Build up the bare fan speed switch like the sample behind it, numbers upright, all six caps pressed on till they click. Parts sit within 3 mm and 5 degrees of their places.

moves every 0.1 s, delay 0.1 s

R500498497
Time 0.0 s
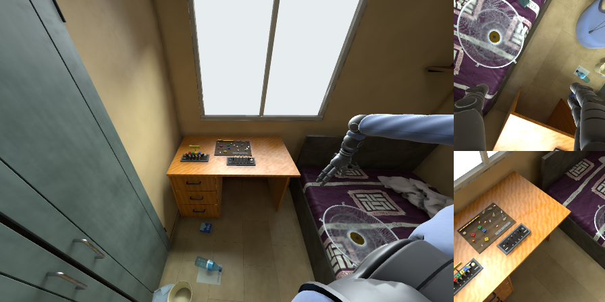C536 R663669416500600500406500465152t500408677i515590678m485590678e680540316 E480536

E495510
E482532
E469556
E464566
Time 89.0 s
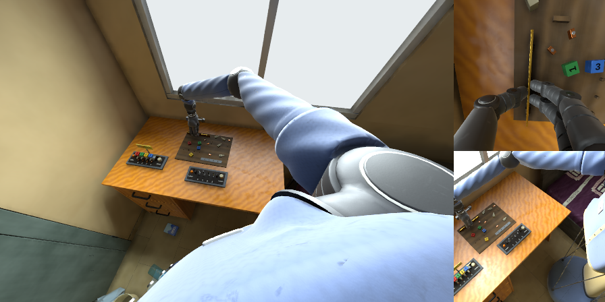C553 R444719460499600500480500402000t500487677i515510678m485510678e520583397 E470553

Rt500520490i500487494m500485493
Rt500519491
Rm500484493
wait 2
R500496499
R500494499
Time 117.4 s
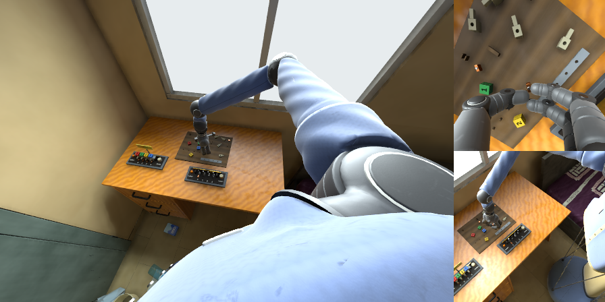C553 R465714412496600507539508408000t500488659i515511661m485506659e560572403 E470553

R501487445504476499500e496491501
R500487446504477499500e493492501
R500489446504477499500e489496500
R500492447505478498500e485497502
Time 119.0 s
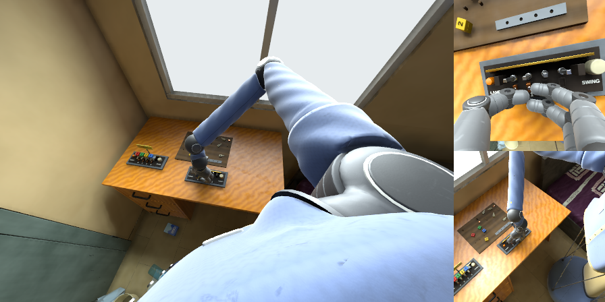C553 R465719363490598518591516462000t500488659i515511661m485506659e547576403 E470553

Rt500503499i500495497
hold
hold
hold
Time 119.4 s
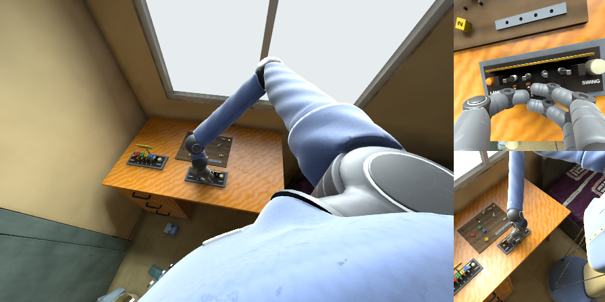C553 R465719363490598518591516462000t500488660i515511661m485506659e547576403 E470553

hold
R499503499500499499500
R499507499500498499500
R500507499500498499500
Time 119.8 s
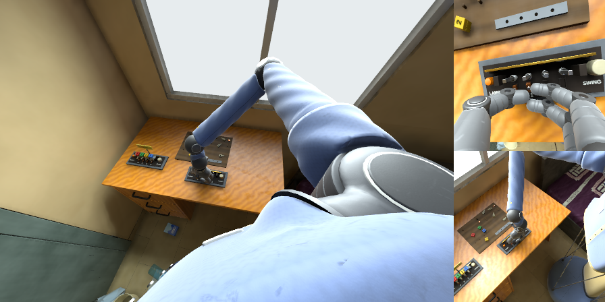C553 R465720363491598518591516463000t500488660i515511661m485506659e547577403 E470553

R500504499
R500501498
R501500497
R501500496
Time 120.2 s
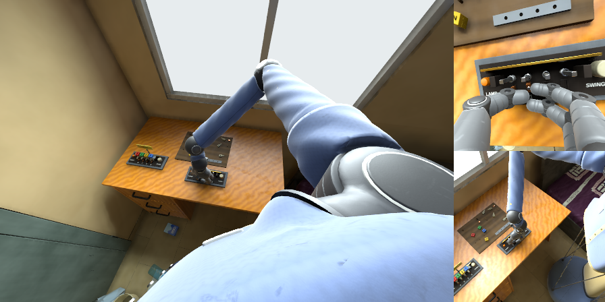C553 R465722363491598518592515464000t500488660i515511661m485506659e546578403 E470553

hold
R499500498500500497500
R498500499499500495500
R499499499500500497500
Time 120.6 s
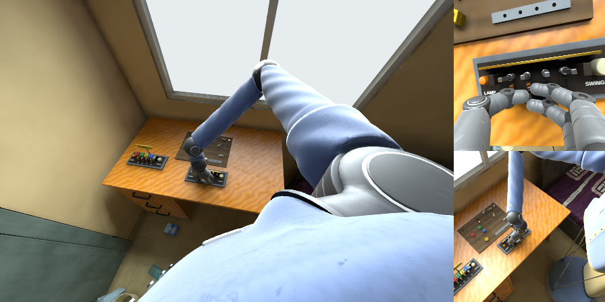C553 R465723362494598517592512464000t500488660i515511660m485506659e544579403 E470553

R500498499501500500500
hold
R501499499
hold
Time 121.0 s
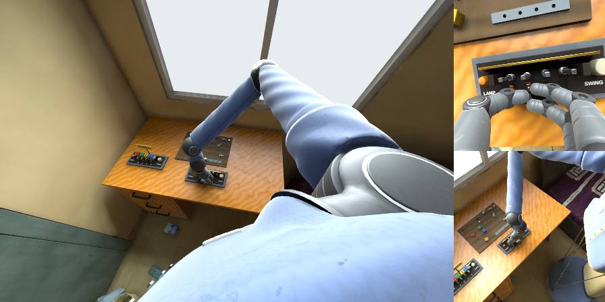C553 R465722363494598518593512464000t500488660i515511660m485506659e543578403 E470553

R500499499500500500500
Rt500503498i500497499
Rt500501500i500499500
Rt500499500i500501500m500501500
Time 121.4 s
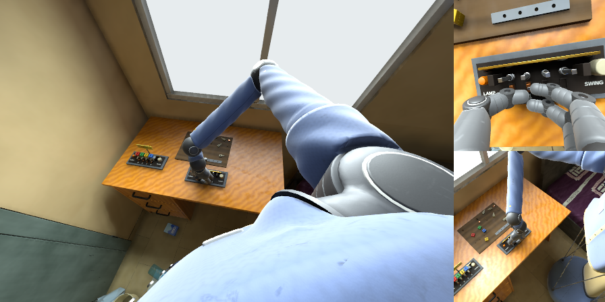C553 R465722363494598518593512464000t500488660i515511660m485506659e543578403 E470553

Rt500497500i500502500m500503500
Rt500496500i500504500m500504500
Rt500496499i500504500m500507500
Rt500498499
